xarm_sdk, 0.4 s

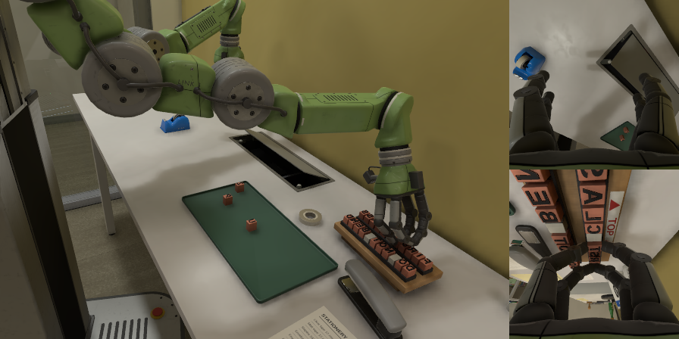R 662 -251 69, 11 -45 -89, 97 25 0, 13, tips 18 -13 146, 18 16 146, -18 4 143, -18 -5 143. L 409 421 162, 0 0 -100, 86 -50 0, 126, tips 18 74 147, 18 -74 147, -18 -74 147, -18 74 147. Base. Camera 233 -716 504, 21 85 -48, 98 -21 6
right.set_servo_cartesian([662.5, -251.1, 68.7, -179.7, 27.6, 104.4])
right.set_gripper_position(88)
right.move_thumb(17.9, -13.1, 145.6)
right.move_index(18.4, 15.9, 146.0)
right.move_middle(-18.4, 4.3, 142.6)
right.move_ring(-18.4, -5.2, 142.5)
left.set_servo_cartesian([409.3, 421.4, 161.7, -179.9, 0.1, 59.9])
left.set_gripper_position(850)
left.move_thumb(18.4, 74.0, 146.6)
left.move_index(18.4, -74.1, 146.5)
left.move_middle(-18.4, -74.1, 146.5)
left.move_ring(-18.4, 74.1, 146.5)
base.move(0.0, 0.0, 0.0)

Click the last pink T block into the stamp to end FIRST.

right.set_servo_cartesian([662.6, -251.5, 69.9, -179.8, 27.6, 104.4])
right.set_gripper_position(115)
right.move_thumb(17.8, -16.0, 145.5)
right.move_index(18.4, 17.2, 146.2)
right.move_middle(-18.4, 5.5, 142.8)
right.move_ring(-18.4, -6.6, 142.9)
left.set_servo_cartesian([409.1, 421.5, 161.6, -180.0, 0.0, 59.9])
